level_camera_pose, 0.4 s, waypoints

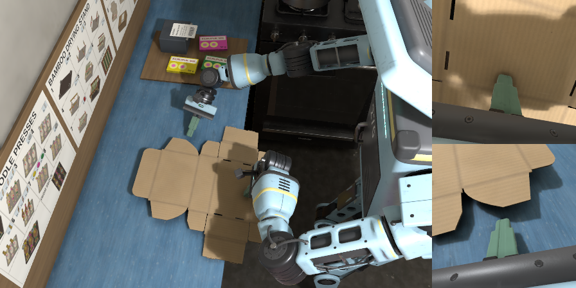R -109 1223 871, -39 65 -66, -92 -26 28, 0. L 87 1238 638, -34 94 5, 15 0 99, 0. Base. Camera 2048, -1 83 56, 100 1 0
R473806468461565434408474528000 L522809409466594505515500599000 B500500500

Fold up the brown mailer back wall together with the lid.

R471807459462564433408472527000 L522810409466594505515500599000
